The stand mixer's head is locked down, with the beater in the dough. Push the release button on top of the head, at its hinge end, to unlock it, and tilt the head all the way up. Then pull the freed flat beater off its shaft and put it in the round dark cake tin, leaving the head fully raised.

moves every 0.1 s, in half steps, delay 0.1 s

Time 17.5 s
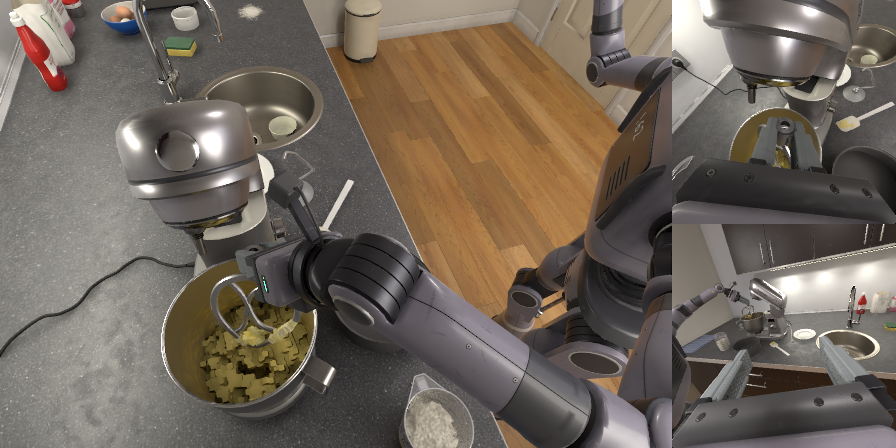C555 R614595485415511448447497585094e683650484 L475607315440563548577532555023e570598258

L522502555496536502500
L528506559494532499500
L531508566494528499500
L533512564496518500500
L528512551500508500500
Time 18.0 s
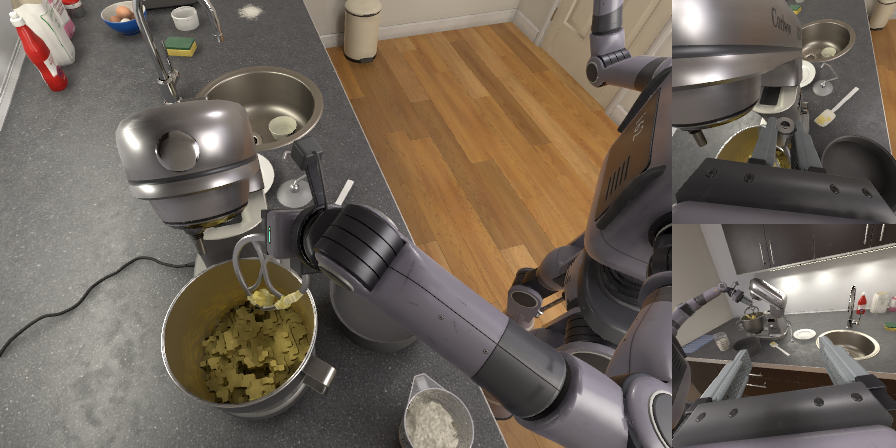C555 R614595485415511448447497585094e683650484 L482608330456566561590534528023e566596263

L520508534
L514500522e502492500
R500500500 L510494515500500500500
L507488511
L504490504
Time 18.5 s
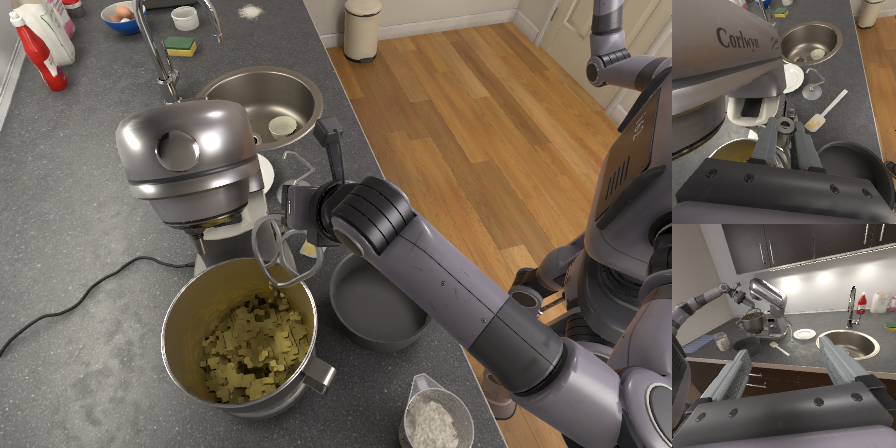C555 R614595485415511448447497585094e683650484 L487610339458566562591534525023e566595264

hold
L500498500
hold
L500496500
L502472500494502501500
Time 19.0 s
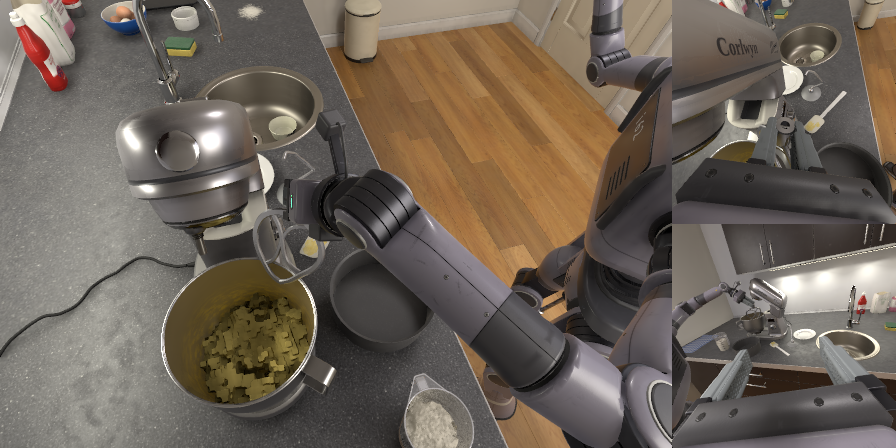C555 R614595485415511448447497585094e683650484 L487609340458566563591534525023e566595264

L508450501488504503500
L529454507479506504500
L551480512473508505500
L569506516469510505500
L576522519467510504500
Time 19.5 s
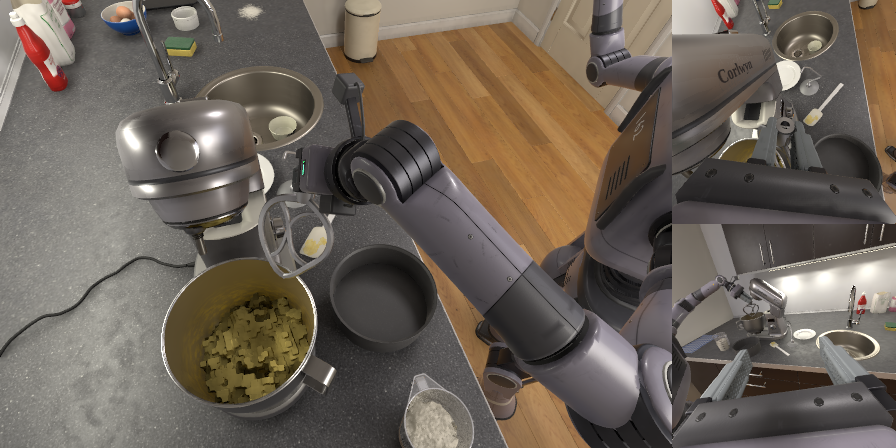C555 R614595486415511448447497585094e683650484 L493601341459573555591539516023e566590267

L578536521465510504500e510484497
L574546518465512504500e508484501
L569562516467512504500e504490502
L563576515469510505500
L553586512471508505500
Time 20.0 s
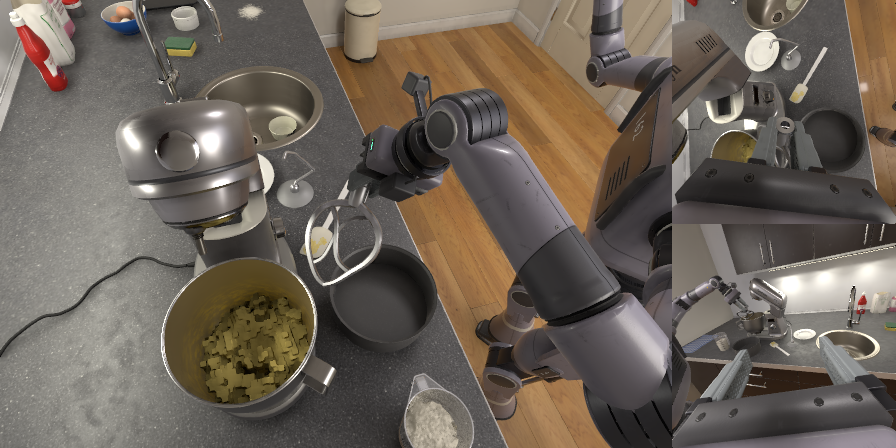C555 R614595485415511448447497585094e683650484 L512612346460585534589545495023e568586266

L545592509473508503500
L539596508475508503500
L535594508477508504500e486500521
L536594506477508504500e479506528
L534590506477506504500e472514531
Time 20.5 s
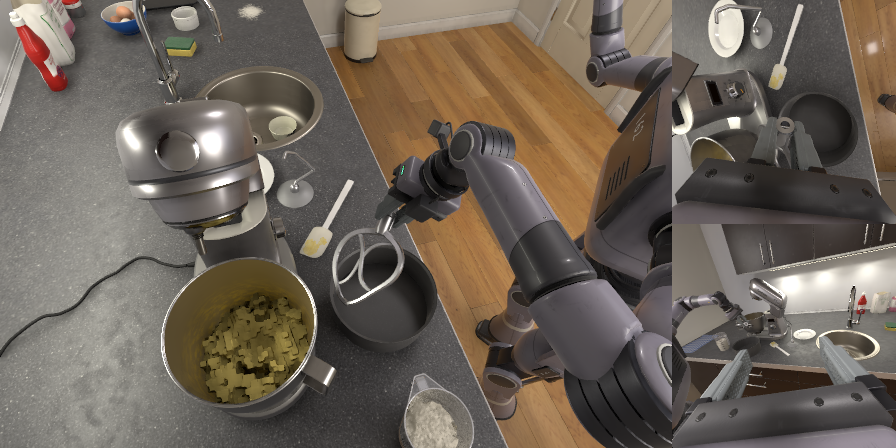C555 R614595485415511448447497585094e683650484 L524636349458589517587545478023e565587269

L528576505482504502500
L522556504486504500500
L512528501
hold
L500500498498500502500
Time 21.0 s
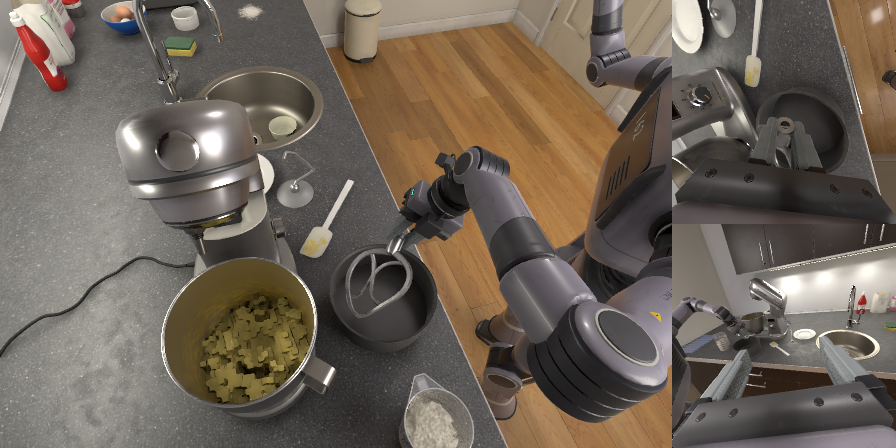C555 R614595486415511448447497585094e683650484 L530654350458590506585542468023e560590276

hold
hold
L498526498
L494552497e488534501
L494568497
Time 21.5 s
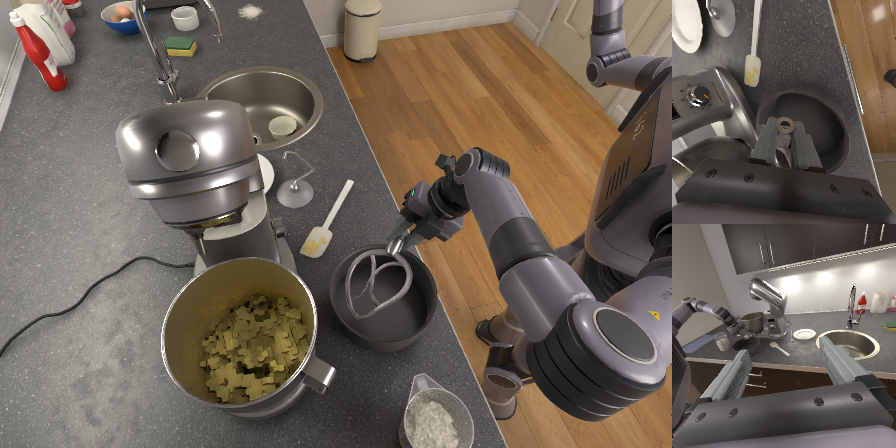C555 R614595485415511448447497585094e683650484 L530655350457590505585542468023e559591276

L496570498
L500566498
L500562498e487538507
L500548500e490536503
L500534500e494520503
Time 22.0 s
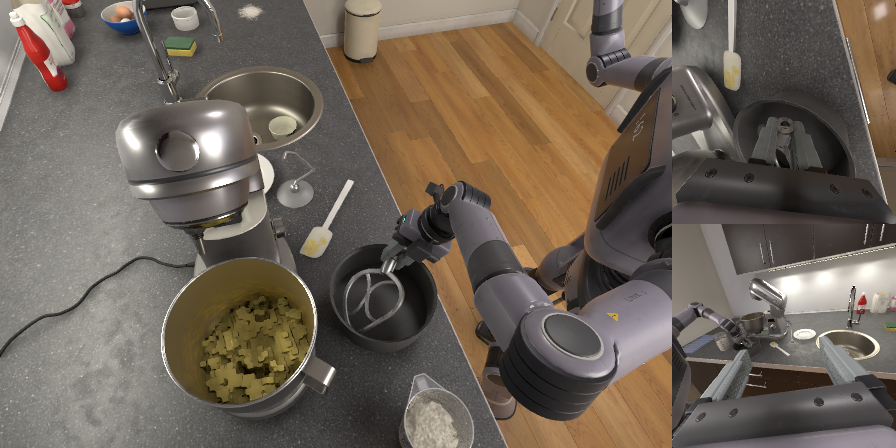C555 R614595486415511448447497585094e683650484 L529673349457590505585542468023e556600278

L502516500
hold
hold
hold
L500506500500500496509
L500512500501500494500
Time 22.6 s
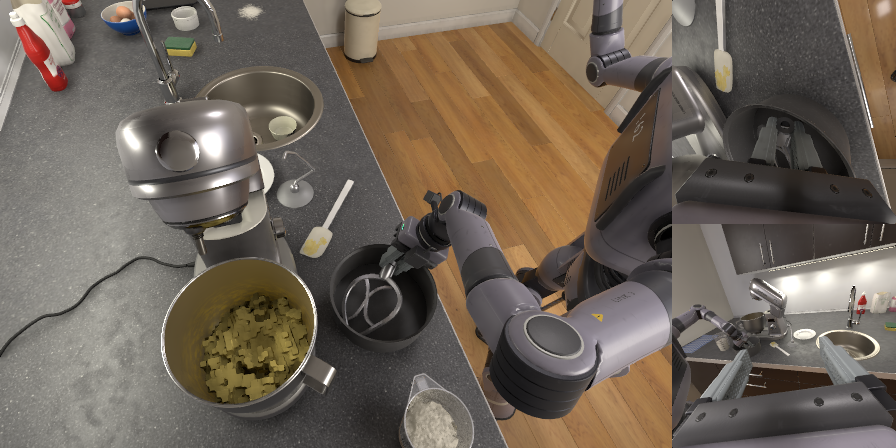C555 R614595485415511448447497585094e683650484 L529678349456590505584543467023e555603279

L502522500500504484500
L504528500497508475500
L504530500493508469500
L504532502493510469509
L504528502495508473500
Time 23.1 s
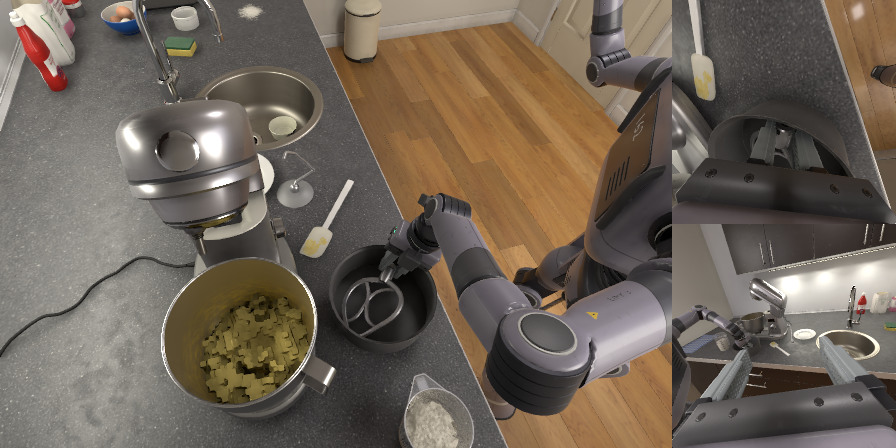C555 R614595485415511448447497585094e683650484 L530683350470595504588529462024e554604280

L502518502498506484500
L502508502
L502506500500500498500
hold
hold
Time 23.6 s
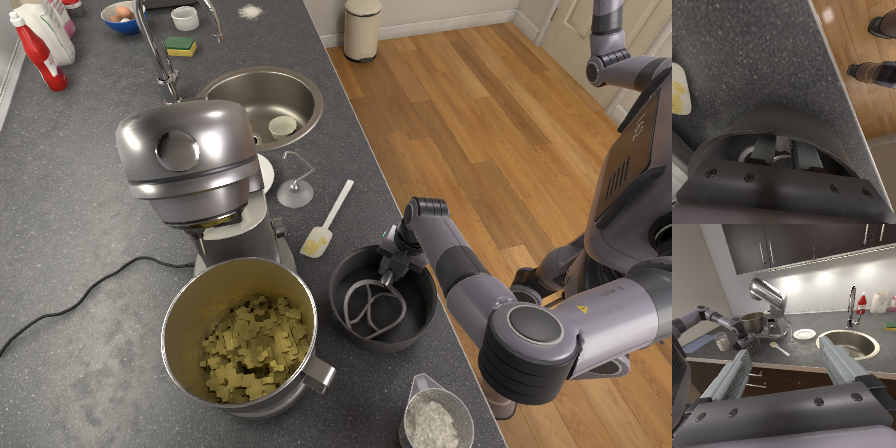C555 R614595485415511448447497585094e683650484 L531687350483599503589517458024e553606283

L498500500500500500510
L500500500500500500508
hold
L500500500
hold
hold
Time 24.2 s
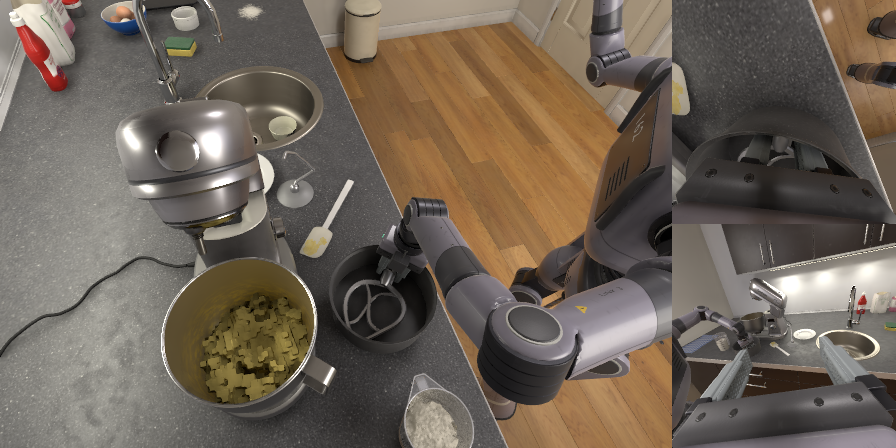C555 R614595485415511448447497585094e683650484 L531687350483599503589516458031e553606283

L500496500
L500476498
L502450496500500500504
L504432496
L504422496500500502520
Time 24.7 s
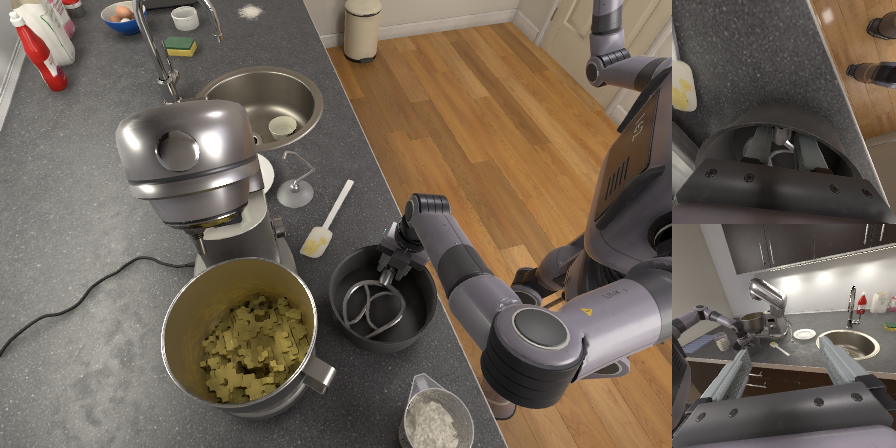C555 R614595485415511448447497585094e683650484 L531683350483599503589516458031e553604281

L511418493503500508500e519468472
L517414492506500515528
L523414491510500521500
L525416493511500525514
L521430494510500521500
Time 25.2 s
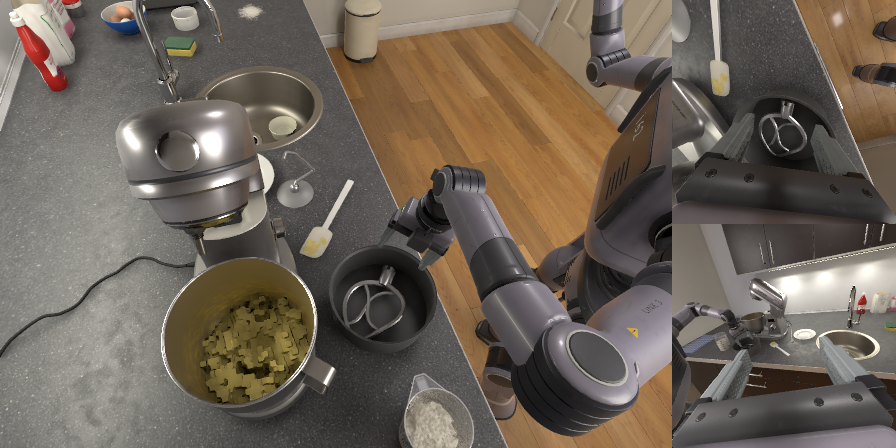C555 R614595485415511448447497585094e683650484 L535661348474596507587527459080e559598273

L515448494506500515500
L508472497503500508500
hold
hold
hold
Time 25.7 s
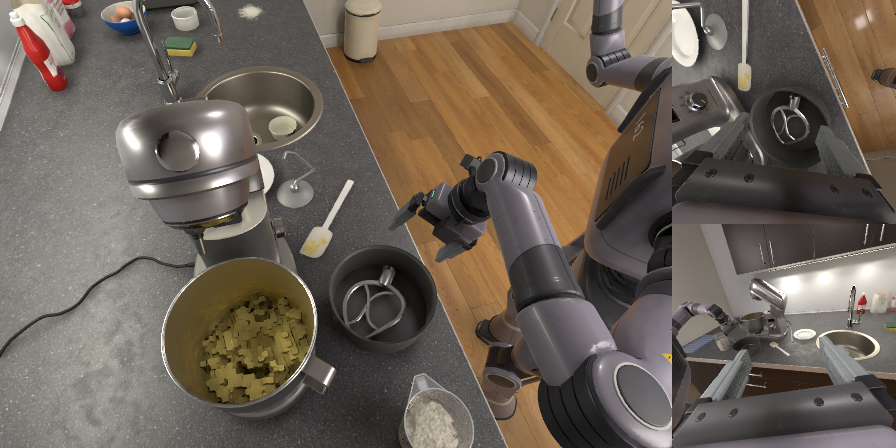C555 R614595485415511448447497585094e683650484 L538649347462592512583540461094e563596267

hold
hold
hold
hold
hold
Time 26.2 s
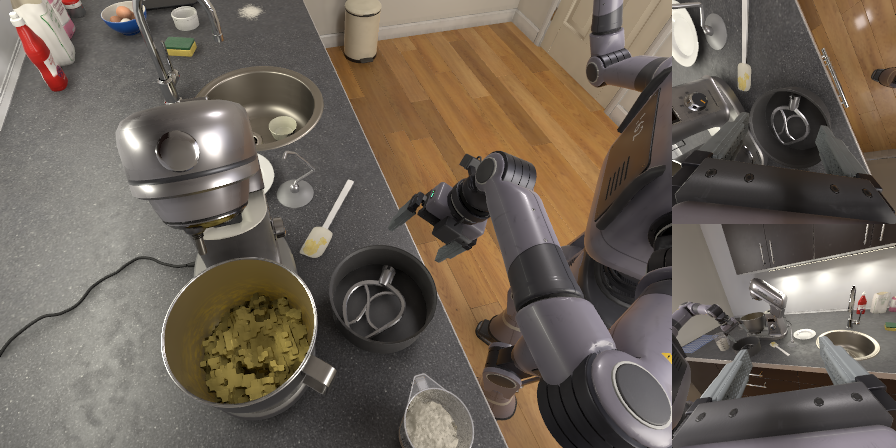C555 R614595485415511448447497585094e683650484 L538649347462592512583540461094e563596268

hold
hold
hold
hold
hold
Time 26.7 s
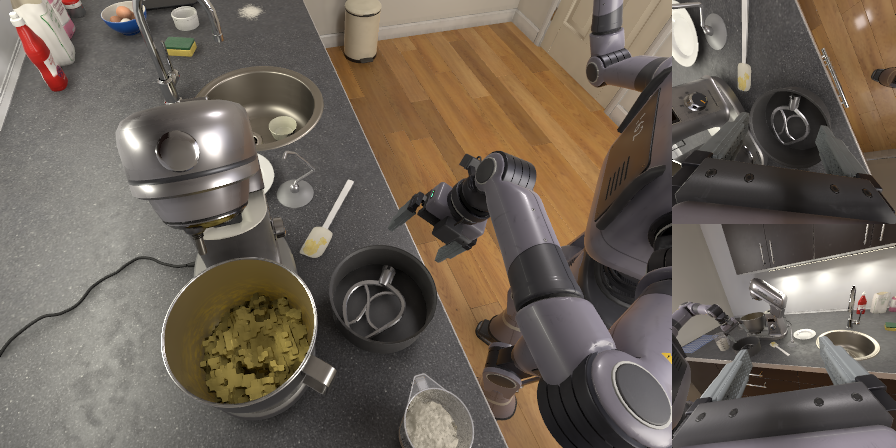C555 R614595485415511448447497585094e683650484 L538650347462592512583540461094e563596268

done
